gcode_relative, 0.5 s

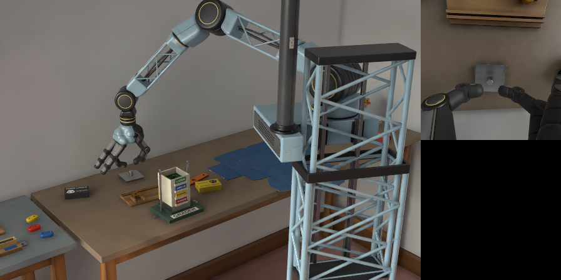R 551 623 59, 0 0 -100, -33 94 0, 28, tips 0 -27 158, 30 125 157, 0 24 161, -30 125 156. Base. Camera -1707 788 1078, 90 -20 -38, -21 -98 0

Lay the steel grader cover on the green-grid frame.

G91 G1 X1.3 Y-0.1 Z-35.2 A0.0 B0.0 C-0.3 S27.5
